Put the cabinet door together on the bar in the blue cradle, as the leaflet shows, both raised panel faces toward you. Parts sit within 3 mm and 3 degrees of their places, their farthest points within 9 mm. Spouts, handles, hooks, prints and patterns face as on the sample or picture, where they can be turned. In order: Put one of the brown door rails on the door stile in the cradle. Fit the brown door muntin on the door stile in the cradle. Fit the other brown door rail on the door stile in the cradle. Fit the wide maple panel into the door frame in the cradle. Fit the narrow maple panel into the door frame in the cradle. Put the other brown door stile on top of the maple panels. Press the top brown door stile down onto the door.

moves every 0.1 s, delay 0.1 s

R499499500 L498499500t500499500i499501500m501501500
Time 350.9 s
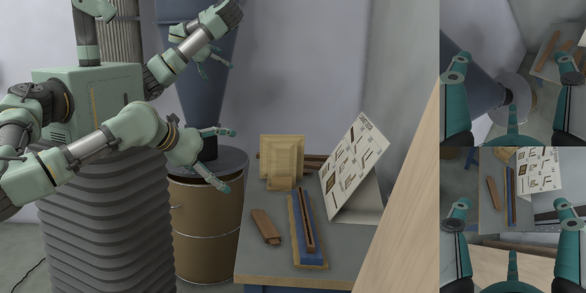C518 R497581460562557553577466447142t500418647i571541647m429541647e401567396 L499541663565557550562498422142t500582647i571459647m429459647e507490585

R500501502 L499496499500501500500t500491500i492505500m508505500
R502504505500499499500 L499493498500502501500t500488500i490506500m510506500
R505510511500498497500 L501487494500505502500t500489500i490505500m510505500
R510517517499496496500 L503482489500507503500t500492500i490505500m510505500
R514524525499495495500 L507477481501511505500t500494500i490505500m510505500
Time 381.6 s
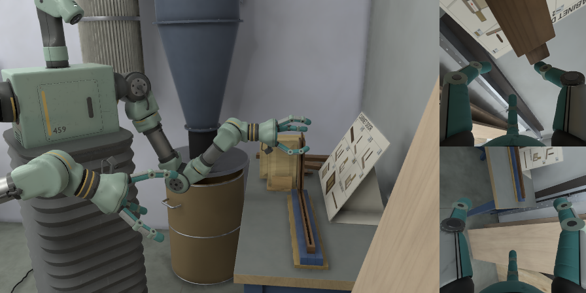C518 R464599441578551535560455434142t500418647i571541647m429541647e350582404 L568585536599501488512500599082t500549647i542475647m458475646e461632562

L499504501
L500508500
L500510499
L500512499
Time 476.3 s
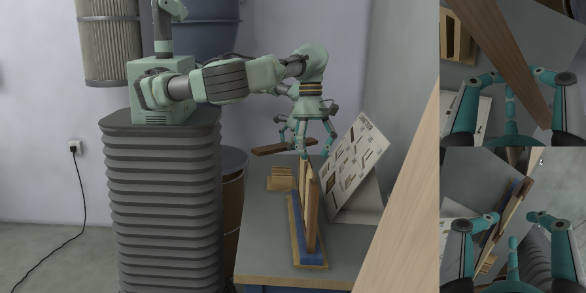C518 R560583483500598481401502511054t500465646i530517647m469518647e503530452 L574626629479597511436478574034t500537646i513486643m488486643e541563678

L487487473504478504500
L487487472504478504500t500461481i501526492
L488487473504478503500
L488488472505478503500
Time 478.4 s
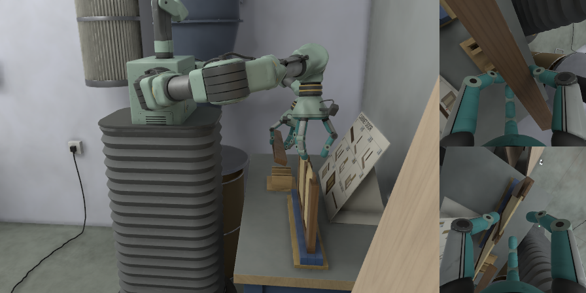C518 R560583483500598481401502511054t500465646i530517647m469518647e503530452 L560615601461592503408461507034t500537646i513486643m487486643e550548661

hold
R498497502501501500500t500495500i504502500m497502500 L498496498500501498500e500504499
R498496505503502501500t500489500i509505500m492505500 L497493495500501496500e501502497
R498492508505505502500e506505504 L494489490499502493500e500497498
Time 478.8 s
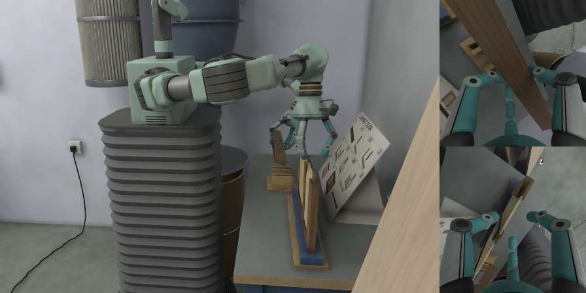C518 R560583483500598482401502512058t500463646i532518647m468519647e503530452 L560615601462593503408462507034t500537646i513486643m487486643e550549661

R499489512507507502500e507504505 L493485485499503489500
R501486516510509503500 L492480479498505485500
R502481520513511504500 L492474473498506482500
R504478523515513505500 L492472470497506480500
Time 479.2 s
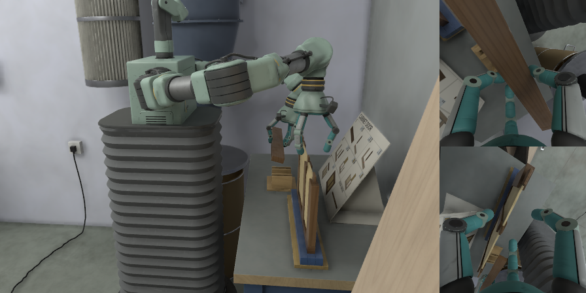C518 R560579489495600494403496522074t500455646i539522647m462522647e505531453 L558609594479598503403479513034t500537646i513486643m487486643e551544660

R505476525516514505500 L493471468497506479500
R507474526516514505500 L494471468497506478500
R507472527516513505500 L495471468497506478500
R507472527516513505500 L496472468496506478500e504483476
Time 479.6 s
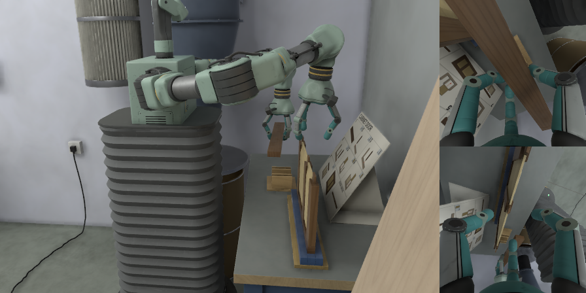C518 R563571497491599513407487535074t500455646i539522647m461523647e508531456 L557601584502600500402502520034t500537646i513486643m487486643e552537655

R507472526515513504500 L497472467496506478500
R506476522513511503500 L497472466496506478500
R504479519510509503500 L498472464496505478500
R502485513507506502500 L500473462496505478500
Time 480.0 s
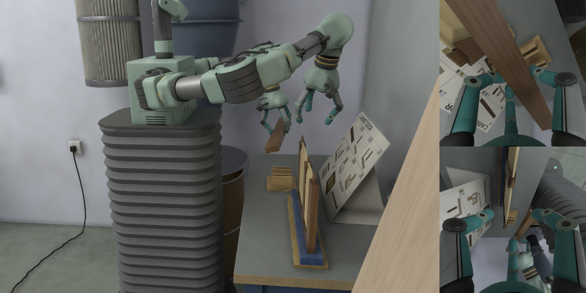C518 R566561507490594533415474546074t500455646i539522647m461523647e512531459 L556590570532594492409533526034t500537646i513486643m487486643e552527642

R501489510505504502500 L501475460495505478500
L504477459495506478500e500491461
L505479458494506478500e500497462
R499498502 L508481457493506479500e500504464
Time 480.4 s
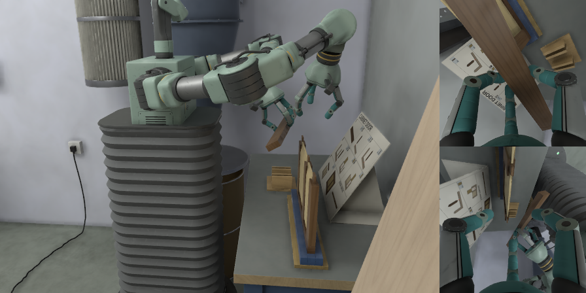C518 R567559509489592538417471548074t500455646i539522647m461523647e513531460 L558581554555582483424558529034t500537646i513486643m487486643e551522628

L510484458492506479500e500509467
L512487460491506480500e501517471
L513490462490506480500
L514492466489507481500
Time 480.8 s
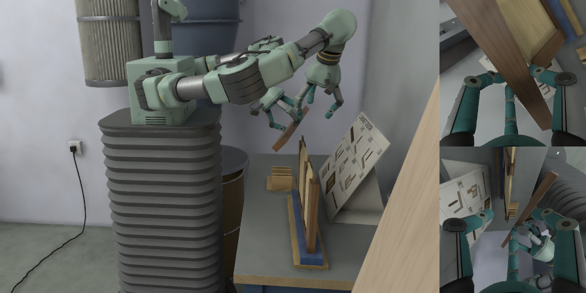C518 R567559509489592538417471548074t500455646i539522647m461523647e513531461 L562576538572563470442578526034t500537646i513486643m487486643e551525617

L514494469488507481500
L514493473488506482500
L513492476488505484500
L510489480490504487500
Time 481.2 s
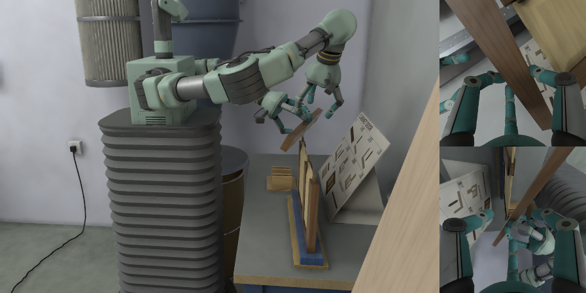C518 R567559509489592538417471548074t500455646i539522647m461523647e513531461 L567574528580544458460590518034t500537646i513486643m487486643e552533614

L507489484493504490500
L504488489496502494500
L502490494497501497500
L500492498
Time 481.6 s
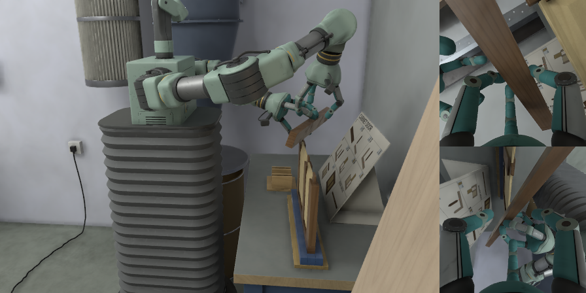C518 R567559509489592538417471548074t500455646i539522647m461523647e513531461 L570571522582531452471595511034t500537646i513486643m487486643e552538612

L499496500499501499500
hold
hold
hold
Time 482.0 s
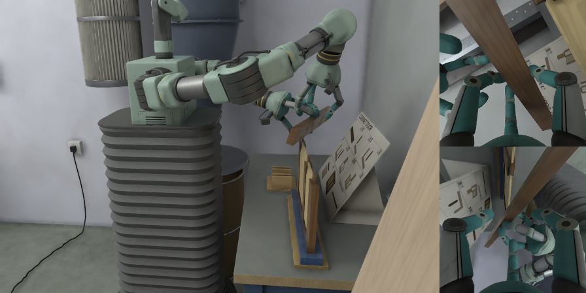C518 R567559509489592538417471548074t500455646i539522647m461523647e513531461 L570569521582530451472595510034t500537646i513486643m487486643e552538611

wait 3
L498498502
R499499502
hold
hold
R498502503
R497506505500501499500
R497513507
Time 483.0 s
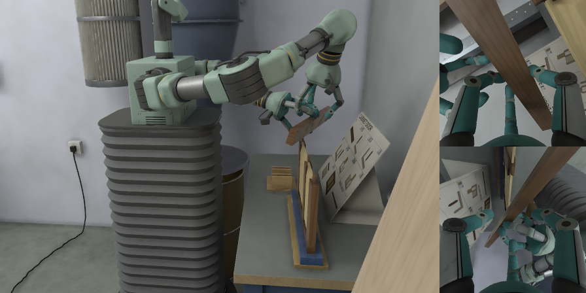C518 R567559509489592538417471548074t500455646i539522647m461523647e513531461 L570569521582530451472595510034t500537646i513486643m487486643e552538612

R498518509
R498522509
R499521509
R499517507 L499498502
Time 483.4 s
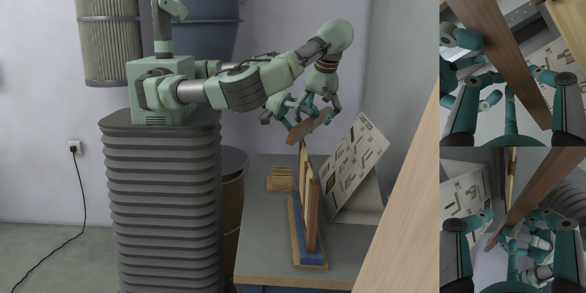C518 R567565512490592538417471548074t500455646i539522647m461523647e514536460 L570569521582530451472595510034t500537646i513486643m487486643e552538612

R500512505
hold
R499501502
hold
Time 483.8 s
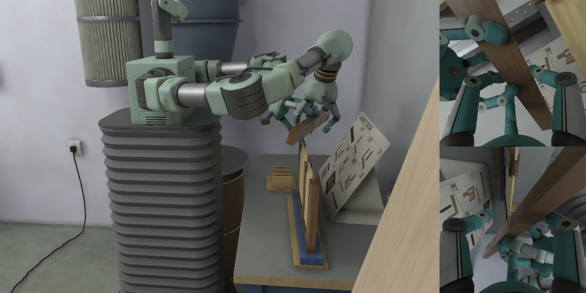C518 R567571513490592538417471548074t500455646i539522647m461523647e514540460 L570569521582530451472595510034t500537646i513486643m487486643e552538612

hold
Rt500518501i494496500m506496500
Rt500514503
Rt500515502
Rt500517500i497499500
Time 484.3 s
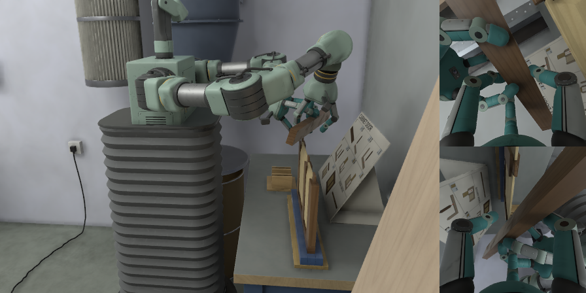C518 R567571513490592538417471548058t500468648i535520647m466520647e514540460 L570569521582530451472595510034t500537646i513486643m487486643e552538612

Rt500520497m503499500
Rt500521495m503498499
Rt500517495m504498499
Rt500519493m503497499
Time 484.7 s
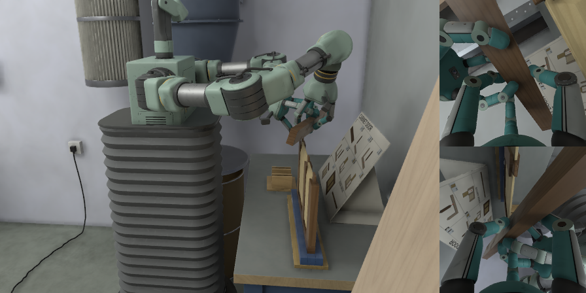C518 R567571513490592538417471548043t500488647i533520647m468520647e514540460 L570569521582530451472595510034t500537646i513486643m487486643e552538612

Rt500522489i499497499m502496499
Rt500523488i499494499m501494499 L500498501500499500500
Rt500521488i499489498m501491499
Ri499484497m501488498
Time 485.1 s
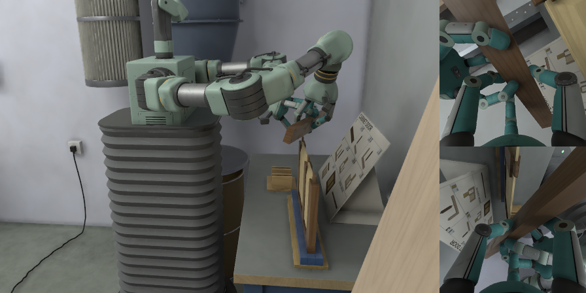C518 R567571513491592538417472549042t500493646i533524647m468522647e514540460 L570569521582530451471595510034t500537646i513486643m487486643e552538612

Ri498481497m501485498
L500499501t500469487i499519495m502520493
Lt500489497i499504499m502505499
Lt500501500i501500500m499500500
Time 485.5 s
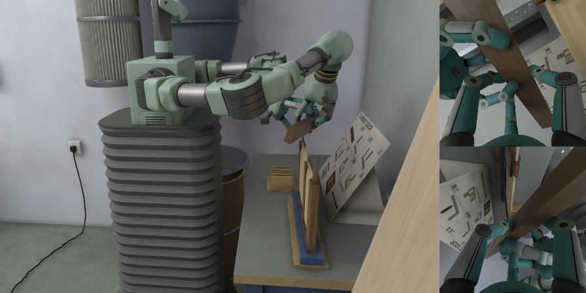C518 R567571513491592538417472549042t500492647i533522646m467521647e514540460 L570569521582530451471595510034t500538646i513486643m487486643e552538612

Lt500502500i502499500m498499500
L499498501t500503500i504499500m496499500
Lt500503500i505498501m495498501
L498498502t500512500i523491503m478491503
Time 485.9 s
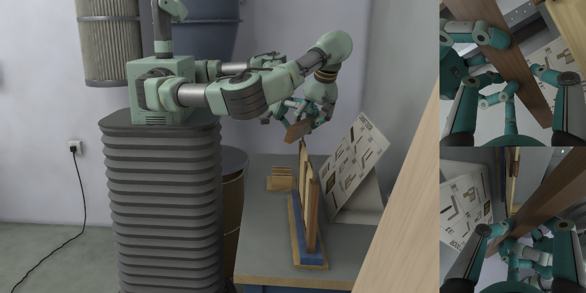C518 R567571513490592538417471549042t500492647i533522646m467521647e514540460 L570569521582530451471595510042t500542646i516484643m484484643e552538611

L496497503t500513500i522492503m478492503
Ri499494501m500495500 L492496505t500508500i518494502m482495502
Ri499492501m500493500 L487493508t500499500i509498501m491498500e499494500
Ri498488500m500490500 L482491512t500494500m496500500
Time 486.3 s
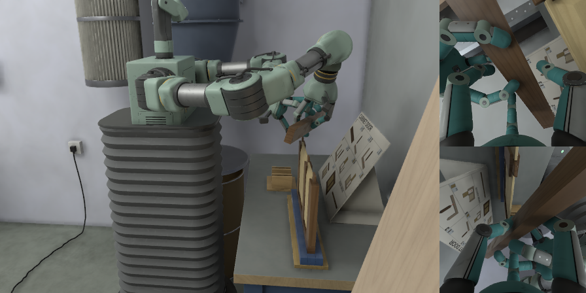C518 R567571513490592538417471548042t500494646i533524647m468523647e514540460 L569569522582530451471595510077t500553646i536477646m464477646e552538612

R498498499499499499500i498482498m500484498 L479488519502499501500t500493501
R497498497499498498500i495480496m502481497 L479487526503498502500t500496500m498500500
R496498494498495496500i494479496m504480496 L483486535505495504500t500498500i501500500
R495499491498492494500 L490486543507493505500e498472521
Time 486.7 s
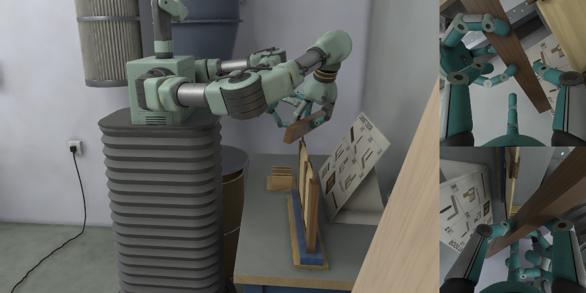C518 R567571512491593537416473547042t500494646i533523647m467523647e514539459 L562565529582532453470595512075t500547647i539477646m461477646e552534613

R495500486498488491500 L499486550510491506500
R494501482498486489500 L506487553512490507500
R495501480498484488500 L509489550511491507500
R495502481498483488500 L508491542509492507500
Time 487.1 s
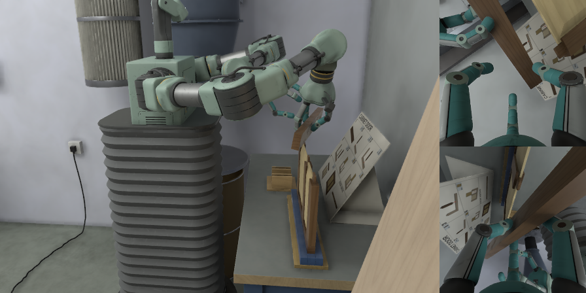C518 R565572506497595532407486533041t500493647i533522647m468521647e508539455 L564561549584545468460589521076t500546646i539477646m460477646e551520625

R497506483499484489500 L506493531507494505500
R497509486499486491500 L504495520505496503500
R497511490500490493500 L502497511
R497511495500493495500
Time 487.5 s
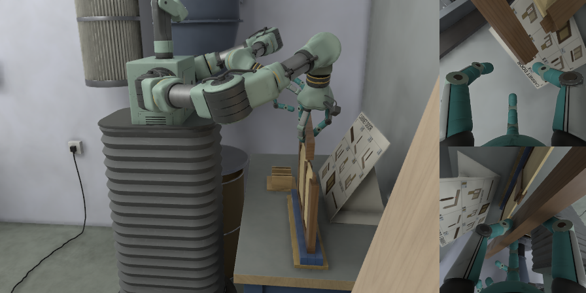C518 R564575500503595531401498516041t500492647i533522647m468522647e503540451 L566559557583550476455586525076t500546646i539477646m460477646e549515632

R498510498
R498507501
hold
R499500502
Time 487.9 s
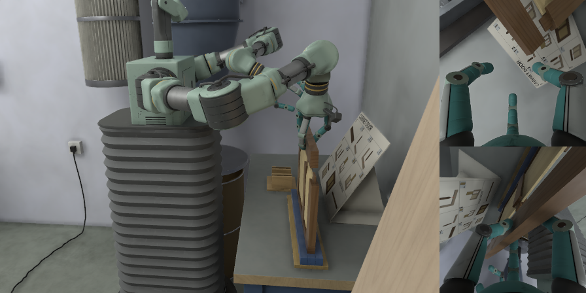C518 R564579499504595531401500513041t500492647i533522647m468521647e502543449 L566559558583550476455586525076t500546646i539477646m460477646e549515632

L498498501
hold
hold
R498498501
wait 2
R499500501
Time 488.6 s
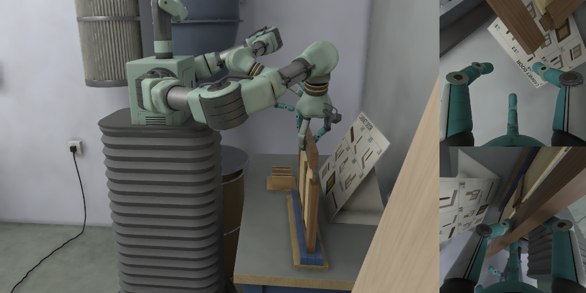C518 R564579499504595531401500513041t500492647i533522647m468521647e502543450 L566559558583550476455586525076t500546646i539477646m460477646e549515632

R500502501
R501505501500499501500
R501507501
R501507501501498501500
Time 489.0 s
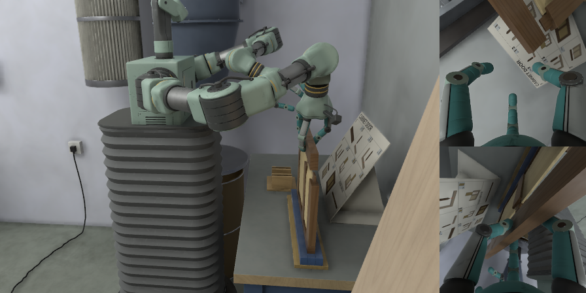C518 R564580499503595531401499512041t500492647i533522647m468521647e503544450 L566559558583550476455586525076t500546646i539477646m460477646e549515632

R500505501
hold
R499499501
hold
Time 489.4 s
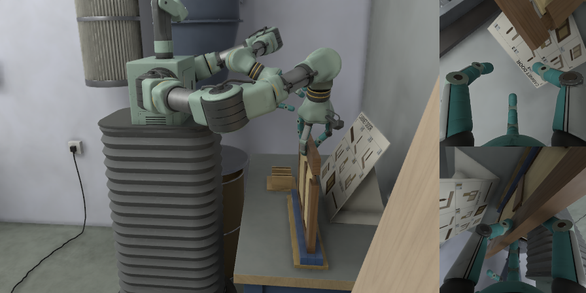C518 R565583499502595532401499511041t500492647i533522647m468521647e503545450 L566559558583550476455586525076t500546646i539477646m460477646e549515632

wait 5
R499497501
hold
hold
hold
R498500501
R498502502500500501500
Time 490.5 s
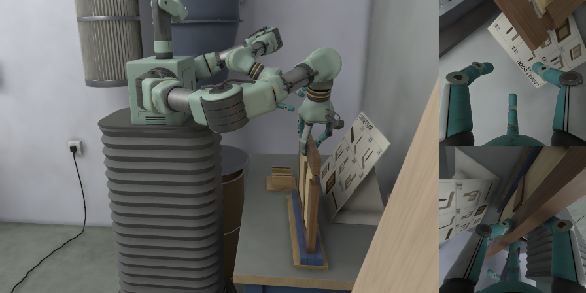C518 R565582499502595532401499511041t500492647i533522647m468521647e503544450 L566559558583550476455586525076t500546646i539477646m460477646e549515632

R498506502
R499508502
R499509501500501500500
R499509501
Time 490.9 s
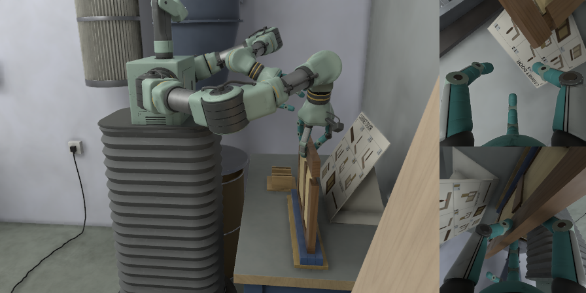C518 R565585499501595532401498511041t500493647i533522647m468521647e503546450 L566559558583550476455586525076t500546646i539477646m460477646e549515632

R499511502
R499513501
R499513499
R499514499
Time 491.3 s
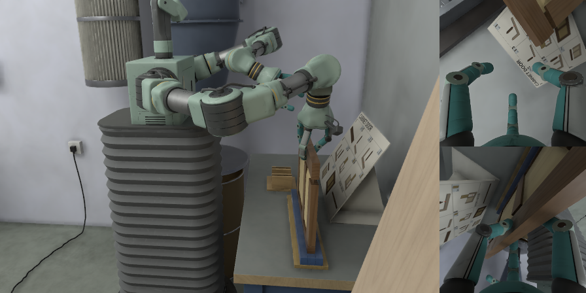C518 R565586500502595532401498512041t500493647i532522647m467522647e502547450 L566559558583550476455586525076t500546646i539477646m460477646e549515632

hold
hold
R499511501
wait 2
R499509501t500511495i500498500m500498500
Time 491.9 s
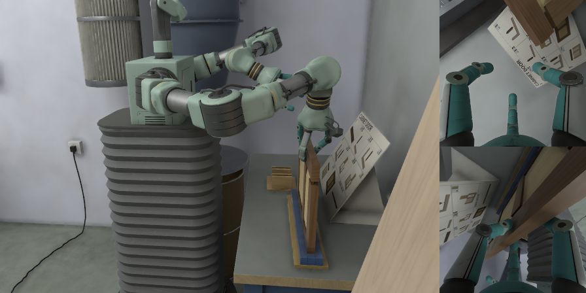C518 R565587499502595532401498512041t500493647i532522647m467522646e502547450 L566559558583550476455586525076t500546646i539477646m460477646e549515632

R499506501t500500501i500500501m501500500
R499502501500500500500t500498500i501500500m499500500
R498497501500500499500t500496500i503499500m498499500
R498494501t500496499i504500500m496500500
Rt500488499i508502500m492502500 L497498502
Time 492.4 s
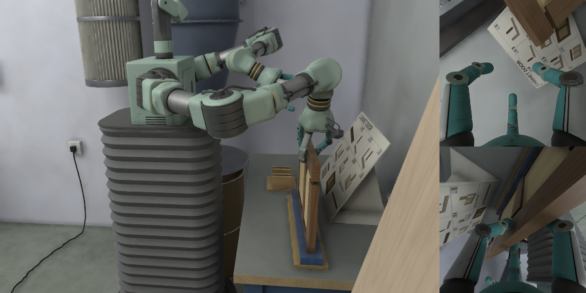C518 R565588499502595532401498512046t500490647i533524647m466524646e502547449 L567559558583550476455586525076t500546646i539477646m460477646e549515632

R498496502t500475499i515505499m485506500
R498498503499500500500t500470500i520508499m480509500
R498503506496500500500t500470500i517507499m483508500
R497509510492500500500i508504500m491504500
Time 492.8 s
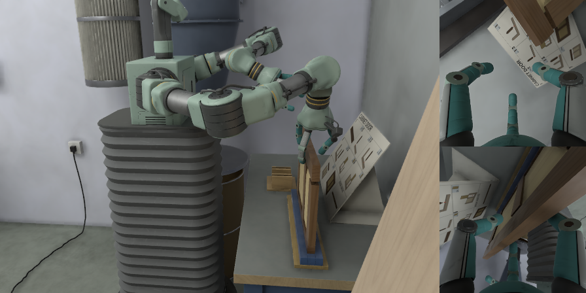C518 R565587499503595532401499512080t500467647i546528647m452529647e502547449 L566559558583550476455586525076t500546646i539477646m460477646e549515632

R496514515488500500500i501500500m499500500
R494516518486500500500i496498500m504498500
R494518519484500500500i494497500m505497500
R494519519484501501500i494496500m506496500
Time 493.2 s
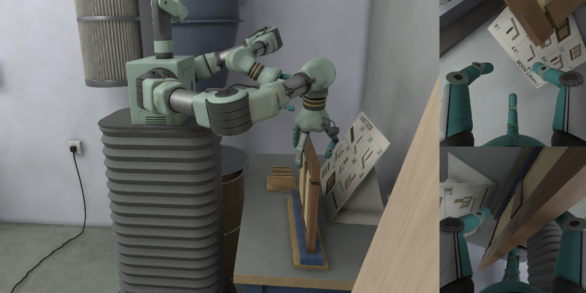C518 R564592504502598518401500512101t500448647i553531647m446532647e507547453 L566559558583550476455586525076t500546646i539477646m460477646e549515632

R495520516486501501500i494496500m506496500
R495521513489500501500m506496500
R497522508493500500500i497498500m505497500
R498522504
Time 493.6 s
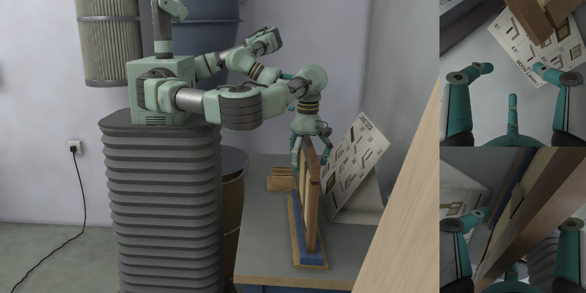C518 R563599508500600503401500513092t500448647i547527647m452528647e512547458 L566559558583550476455586525076t500546646i539477646m460477646e549515632

R499518501
R499514500
R499511500
R498514499
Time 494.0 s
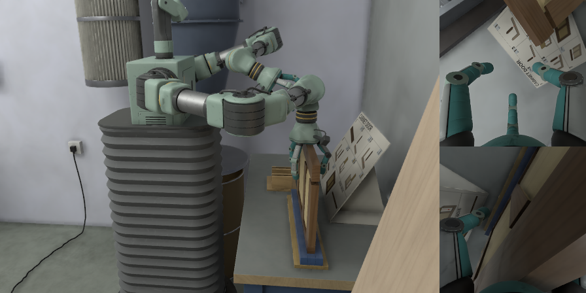C518 R563606509501600500401501513089t500448647i545526647m455526647e513550459 L566559558583550476455586525076t500546646i539477646m460477646e549515632

R498518499
R498522499
R498525498
R497528498
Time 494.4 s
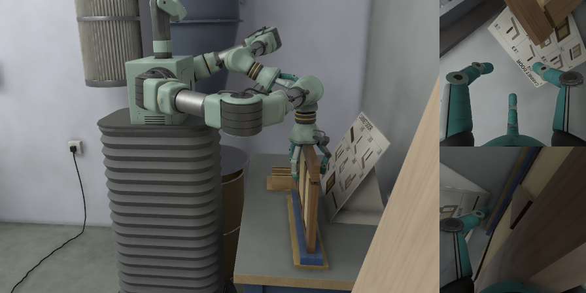C518 R563606509503600500401503513088t500448647i545526647m455526647e513551459 L566559558583550476456586525076t500546646i539477646m460477646e550515632

R497528498
hold
R501501499500500500500
hold
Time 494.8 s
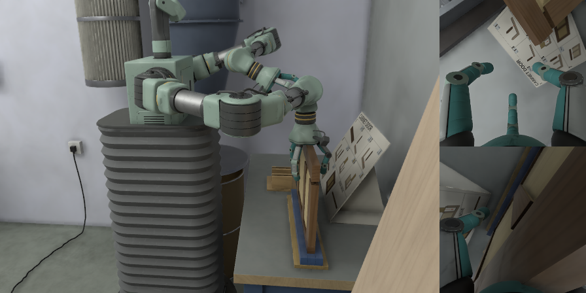C518 R563606509504600500401504513088t500448647i545526647m455526647e513551459 L566559558583550476455586525076t500546646i539477646m460477646e550516632

hold
hold
R496502500
hold
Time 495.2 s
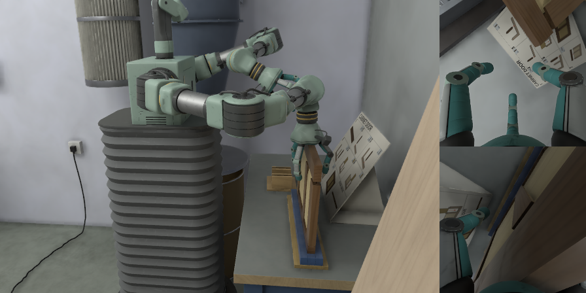C518 R565606509504600500401504513088t500448647i545526647m455526647e513551458 L567559558583550476455586525076t500546646i539477646m460477646e549515632

hold
hold
hold
R499504500
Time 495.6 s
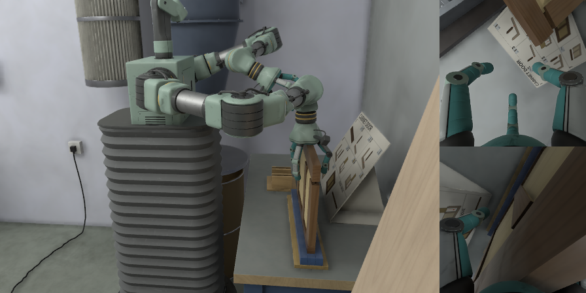C518 R564606509504600500401504513088t500448647i545526647m455526647e513551458 L566559558583550476455586525076t500546646i539477646m460477646e549515632

R497506499500500502500
R496509499
R496513499
R496516499500500503500
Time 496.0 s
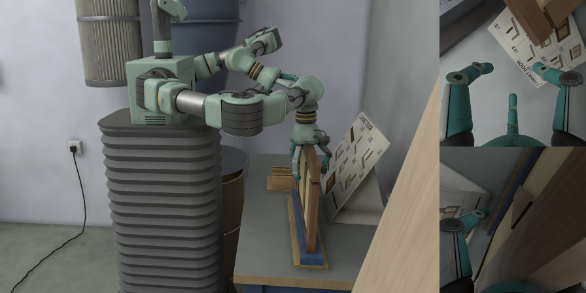C518 R564606509504600500401504513088t500448647i545526647m455526647e513551458 L566559558583550476455586525076t500546646i539477646m460477646e549515632

R495519498
R495523498500500504500
R494526497500500504500
R494529497
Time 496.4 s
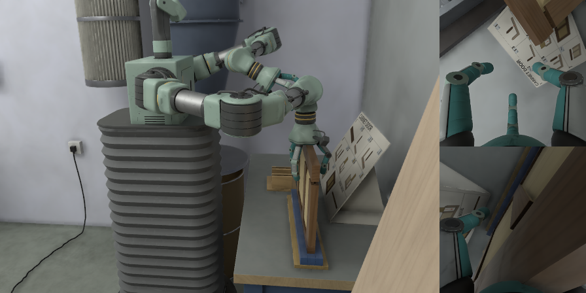C518 R563606509504600500401504513088t500448647i545526647m455526647e513551458 L566559558583550476455586525076t500546646i539477646m460477646e549515632

R494531497500500505500
hold
R501501498500500500500
R502497499
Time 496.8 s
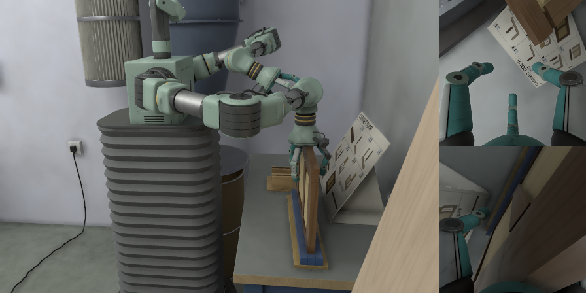C518 R563607509503600501401503512088t500448647i545526647m455526647e513552458 L566559558583550476455586525076t500546646i539477646m460477646e550516632

hold
hold
hold
hold
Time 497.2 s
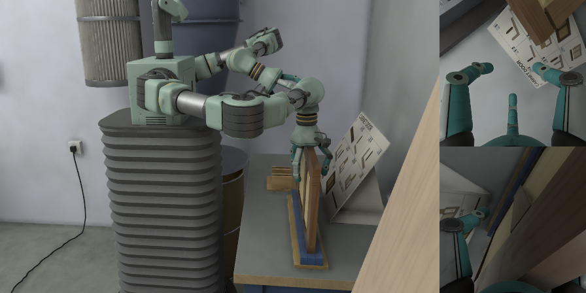C518 R564607509504600501401503513088t500448647i545526647m455526647e513551458 L567559558583550476455586525076t500546646i539477646m460477646e549515632

hold
hold
hold
R499500501
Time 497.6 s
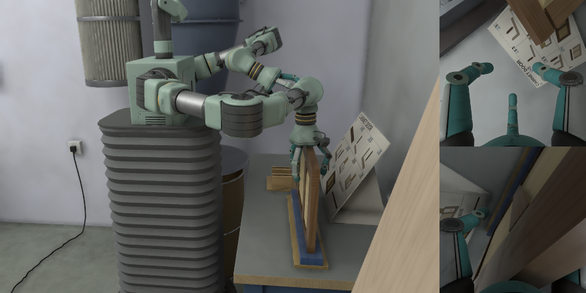C518 R563607509504600501401503513088t500448647i545526647m455526647e512551458 L566559558583550476455586525076t500546646i539477646m460477646e549515632

R498502501500500501500
R497505500500500502500
R496508499499500502500
R496511499499500502500
